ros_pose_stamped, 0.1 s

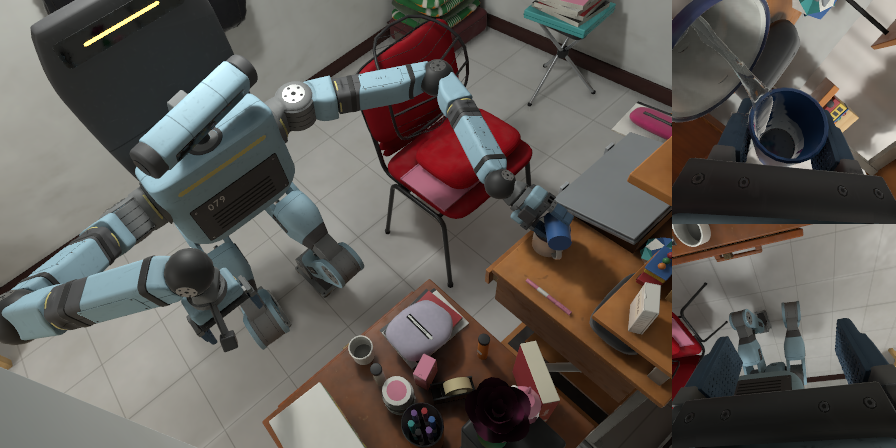R 578 -195 419, 0 0 -100, 0 -100 0, 94. L 776 538 137, 92 17 -35, 25 44 87, 54. Camera 1094 -133 1191, -56 22 -80, 60 77 -21
right_pose: {position: {x: 0.5776, y: -0.1950, z: 0.4186}, orientation: {x: -1.000, y: 0.000, z: 0.000, w: 0.000}}
right_gripper: {position: 0.0940}
left_pose: {position: {x: 0.7756, y: 0.5376, z: 0.1367}, orientation: {x: 0.392, y: 0.721, z: 0.358, w: 0.447}}
left_gripper: {position: 0.0542}

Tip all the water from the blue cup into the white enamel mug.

right_pose: {position: {x: 0.5775, y: -0.1952, z: 0.4186}, orientation: {x: -1.000, y: 0.000, z: 0.000, w: 0.000}}
left_pose: {position: {x: 0.7720, y: 0.5446, z: 0.1369}, orientation: {x: 0.329, y: 0.750, z: 0.318, w: 0.478}}
left_gripper: {position: 0.0444}
